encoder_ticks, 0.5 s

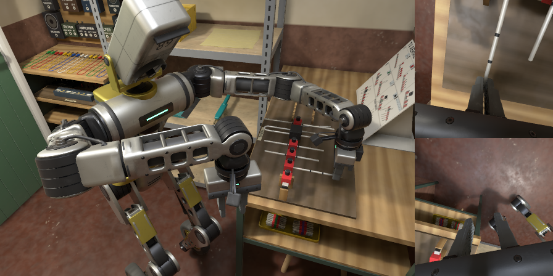R joints 116 19 -102 85 -65 89 96, 455 -50 1010, 0 0 -100, -54 -84 0, 35. L joints 81 47 -71 73 -99 100 -128, 532 328 900, 0 0 -100, -46 89 0, 4. Torso joints 337. Base. Camera 743 -359 1547, -60 52 -61, 68 73 -5
3372,2262,884,3016,1309,3062,3139,35,2971,2583,1236,2880,916,3183,588,4,337,0,0,2048

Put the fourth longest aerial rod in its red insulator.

3372,2262,884,3016,1309,3062,3139,35,2958,2612,1242,2955,928,3188,634,0,337,0,0,2048
